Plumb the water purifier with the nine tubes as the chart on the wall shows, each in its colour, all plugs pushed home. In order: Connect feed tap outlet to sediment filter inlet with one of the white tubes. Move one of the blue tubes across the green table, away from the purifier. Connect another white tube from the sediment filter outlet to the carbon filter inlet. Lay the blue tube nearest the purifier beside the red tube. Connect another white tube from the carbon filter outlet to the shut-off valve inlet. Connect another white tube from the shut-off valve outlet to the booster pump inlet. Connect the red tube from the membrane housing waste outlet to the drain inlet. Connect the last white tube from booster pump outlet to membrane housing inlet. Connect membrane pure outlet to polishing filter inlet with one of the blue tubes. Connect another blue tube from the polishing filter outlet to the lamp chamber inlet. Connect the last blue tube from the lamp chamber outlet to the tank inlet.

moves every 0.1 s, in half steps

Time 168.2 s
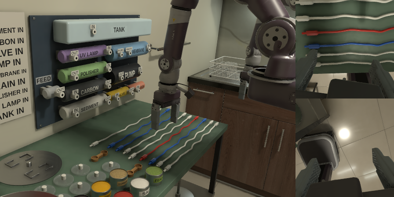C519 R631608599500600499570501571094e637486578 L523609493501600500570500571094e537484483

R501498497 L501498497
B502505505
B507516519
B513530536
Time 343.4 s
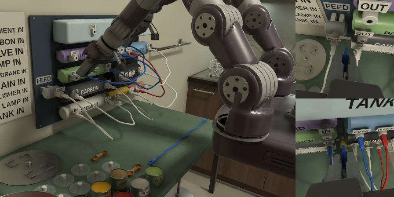C519 R478545552454575547551479583011e566477503 L445568497438576523552517584011e522483445

R489514491 L505514515
R472530486 L504528532
R466536486 L502534537497502499500
R467532490501500502500 L501528535
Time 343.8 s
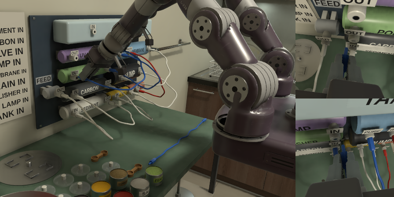C519 R472551549454575547552479583011e561481503 L446574503439576522552518584011e520488449

R475520493 L498516526
R483508499 L497506516
R487500504 L493500511
R487498506 L488498508
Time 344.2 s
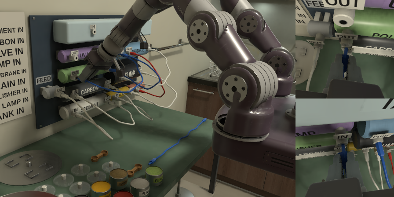C519 R468553550454575547552480583011e556485503 L444576507439576522552518583011e519491452

R484498509 L482498510
R481498513 L482498510
R485498511 L488498508
L492500507
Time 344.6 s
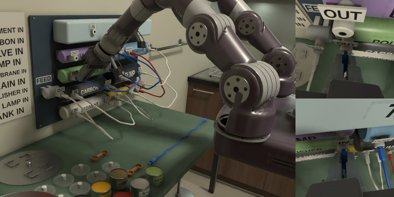C519 R466553551454576547552479583011e554488505 L442575508439577522552518583011e517494453

hold
hold
R485498511500500500500 L484496509499498498500
R477498514499500498500 L477496514499498496500
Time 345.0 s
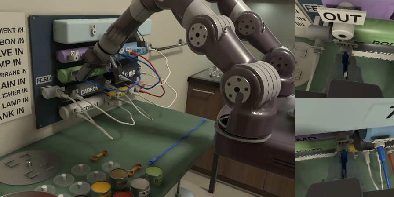C519 R466553551456577546552479583011e553488505 L441575509441578520552517584011e516495454

R476498516501496502500 L477498514500496500500
R476500516505492509500 L480500515504496507500
R478502516508494512500 L483500512508502510500
R478500516508502512500 L486500509508508510500
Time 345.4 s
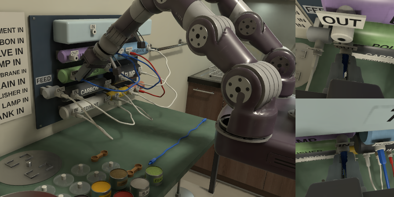C519 R465553552452574547550479584011e553489505 L440576509439576522551517584011e515496455

R482498510504508505500 L485500507503510503500
R482498508500508500500 L484498507497508499500
hold
R482498510501502502500 L484498509501502502500
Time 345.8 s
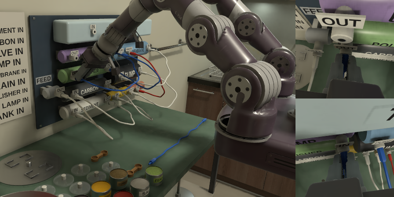C519 R465553551456575549554479582011e552490505 L440575509440577523554518582011e515495454

hold
R482498510501500504500
hold
hold
R495498504501496504500 L497498503503498503500
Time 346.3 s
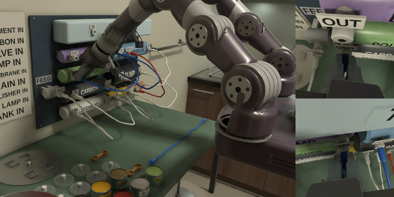C519 R465553551456576549554479581011e552490505 L440575509441577523555517582011e515496454

R506498498501492504500 L506498498503494503500
R507498496 L510498497
R507498496
hold
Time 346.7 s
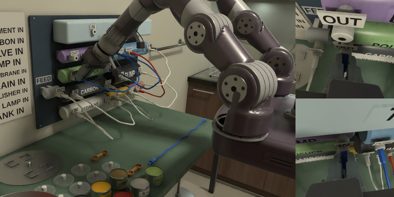C519 R465553552453575548552479583011e554487504 L440575509439576522552517584011e517494453

L507498496
R507498496500500500510 L507498496500500500510
hold
hold
